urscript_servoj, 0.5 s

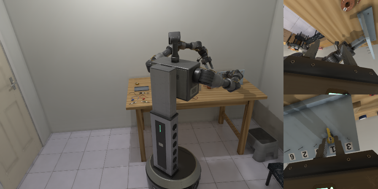R joints 59 16 -38 49 -41 -7 38, 815 -124 125, 66 62 -42, -68 73 0, 21. L joints 108 2 -120 57 -40 48 70, 651 -29 243, -7 -53 -85, 99 -13 0, 62. Torso joints 720. Base. Camera -1209 -844 989, 63 63 -46, 67 -74 -8
servoj([1.0284, 0.2862, -0.6648, 0.8575, -0.7214, -0.1204, 0.6693]) # right
rq_move(207) # right
servoj([1.8866, 0.0399, -2.0871, 1.0007, -0.6925, 0.8376, 1.2252]) # left
rq_move(111) # left
set_torso([0.720])
set_base([0.000, 0.000, 0.0000])

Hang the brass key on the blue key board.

rq_move(144) # right
set_base([0.000, 0.000, -0.0003])
